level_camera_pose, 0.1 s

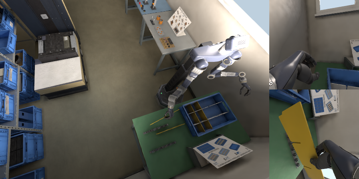R 442 1253 222, -50 81 -31, 61 7 -79, 0, tips 16 40 124, 21 56 126, 4 54 125, -13 51 122, -28 51 109. L 1390 1183 484, -19 69 -69, -68 42 60, 25, tips 15 -27 124, 21 -67 125, 4 -67 125, -12 -67 122, -28 -70 109. Base. Camera 2326, 7 92 39, 100 -8 0
R611813305450581469561507421000t500500500i500500500m500500500r500500500l500500500 L848796371481569431432542560025t500500500i500500500m500500500r500500500l500500500 B500500500

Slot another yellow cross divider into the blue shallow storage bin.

R624814308453581465568507427000t501514495i500491497m500497499r500499499 L847796371481569431432542560025
